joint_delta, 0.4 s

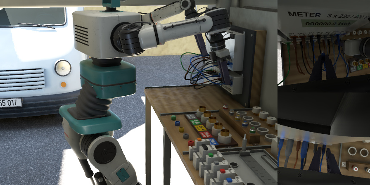R joints 104 27 -110 86 -93 74 -101, 580 -161 116, 27 -10 -96, -34 -94 0, 18. L joints 88 17 -67 76 86 -87 41, 561 -10 227, 16 -37 -92, -32 -90 31, 10. Torso joints 337. Base. Camera -511 -1349 540, 44 85 -29, 88 -47 -1

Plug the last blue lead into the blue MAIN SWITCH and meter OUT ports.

R543539501598513540599500 L504457481513457521557490 B500500500
